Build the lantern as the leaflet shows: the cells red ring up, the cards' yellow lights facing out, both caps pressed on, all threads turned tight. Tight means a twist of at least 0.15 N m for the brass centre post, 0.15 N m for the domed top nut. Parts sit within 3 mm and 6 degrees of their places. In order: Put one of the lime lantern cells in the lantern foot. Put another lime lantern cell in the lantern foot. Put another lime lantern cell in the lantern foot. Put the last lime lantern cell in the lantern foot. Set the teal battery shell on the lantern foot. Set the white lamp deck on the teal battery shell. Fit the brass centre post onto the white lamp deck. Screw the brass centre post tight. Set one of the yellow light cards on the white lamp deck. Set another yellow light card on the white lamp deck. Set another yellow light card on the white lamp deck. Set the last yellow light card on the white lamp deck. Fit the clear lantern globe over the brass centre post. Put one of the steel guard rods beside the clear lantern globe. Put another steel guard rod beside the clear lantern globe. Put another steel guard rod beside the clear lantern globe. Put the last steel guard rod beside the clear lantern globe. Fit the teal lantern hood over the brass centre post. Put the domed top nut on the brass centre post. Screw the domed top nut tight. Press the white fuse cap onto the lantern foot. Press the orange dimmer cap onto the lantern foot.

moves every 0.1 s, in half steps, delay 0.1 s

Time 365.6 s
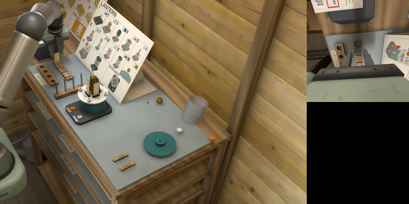C542 R409759611496600505581500558034e413670523

hold
R500500500
hold
hold
R500498500500502500494
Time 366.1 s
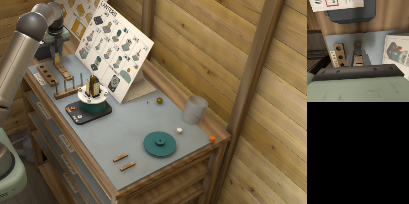C542 R409760612496600505581500559023e414670523

R500496500
R500490500
R500480500
R500460500
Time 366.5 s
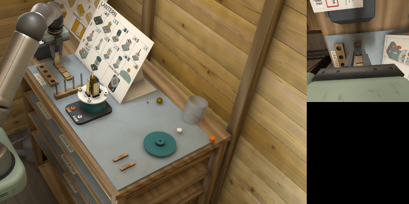C542 R409759611496600505581500558023e413670523

R502438499
R504422495500506500500
R508416489500514500500
R514420479500528500500
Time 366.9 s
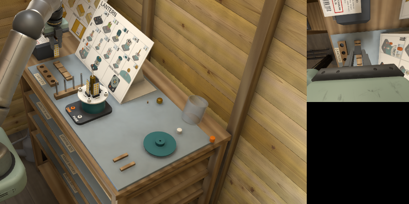C542 R409746611496600506582500557023e412666520

R521432471498542501500
R528452463497552499500
R533472458497560499500
R533488456498562501500
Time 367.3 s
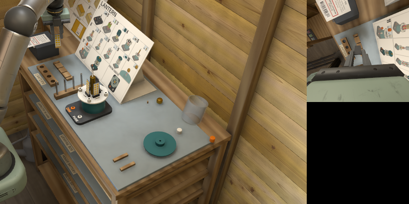C542 R414731605498600506596500530023e408659512

R533498456498562501500
R532500457497562499500
R532500457497562499500
R532500457498562501500
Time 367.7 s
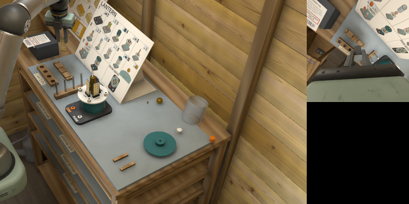C542 R421729595501600505598500481023e405653505

R533500454500560500500
R531500455500560500500
R532498457498562501500
R533500456498562501500
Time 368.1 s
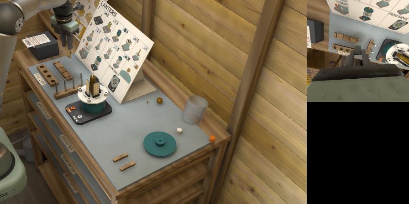C542 R428729585503600504579500438023e402650498

R533500456498562501500
R532498457498562501500
R529500456498562501500
R531500455500560500500
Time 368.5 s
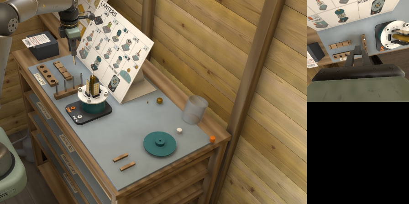C542 R436729575503600501540500409023e400647494

R532500457501560502500
R532500457499562503500
R532500457498562501500
R532500457500562500500
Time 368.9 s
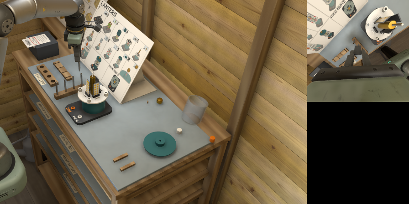C542 R442729565502600500494500400023e399646489

R532500457501562502500
R532500457501562502500
R530500458500560500500
R527500461500554500500
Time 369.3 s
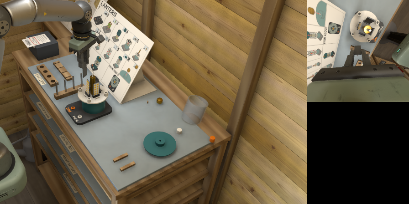C542 R449729555500600499447500415023e398644486

R524502468500546500500
R518510477500532500500
R509518486500520500500
R504518494500510500500
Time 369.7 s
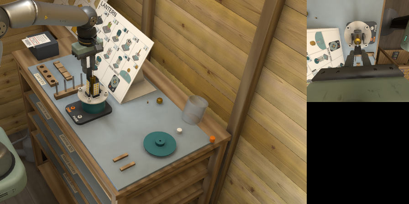C542 R455730548500600500422500438023e397644484

R502516499
R500512500
R500508500
hold
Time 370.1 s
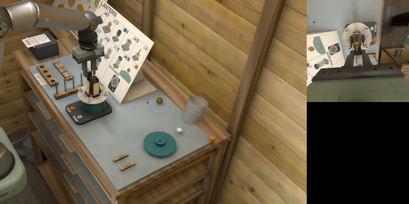C542 R455734547500600500419500442023e398644484

hold
R500500500
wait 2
R500502500
R498504501
R498508501497500499500
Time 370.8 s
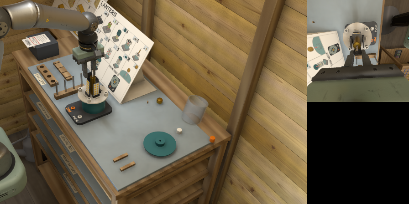C542 R455735547500600500419500442023e398644484

R500510500
R500510500
R500508500
R500510500501500502500
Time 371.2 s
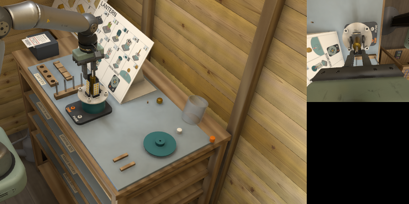C542 R455736547501600498419500442023e399644485

R502514499504500503500
R501510497506500504500
R501504497
hold
